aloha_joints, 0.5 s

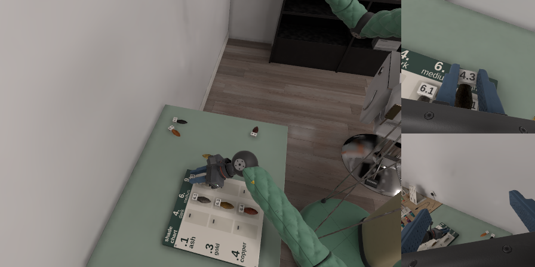R joints 24 53 6 113 -75 55 -22, 751 -421 579, 62 78 -9, 76 -63 -13, 110. L joints 18 30 -36 107 -9 -67 -124, 815 225 81, 82 16 -56, 19 -98 0, 25. Torso joints 820. Base. Camera 647 667 916, 19 -60 -78, -96 -29 -1
[0.315, 0.531, -0.626, 1.869, -0.161, -1.162, -2.168, 0.23, 0.416, 0.923, 0.106, 1.970, -1.313, 0.953, -0.381, 1.00, 0.820, 0.000, 0.000, 0.000]

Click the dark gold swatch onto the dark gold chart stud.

[0.135, 0.771, -0.552, 2.031, -0.054, -0.994, -2.161, 0.00, 0.416, 0.922, 0.106, 1.966, -1.312, 0.954, -0.384, 1.00, 0.820, 0.000, 0.000, 0.000]
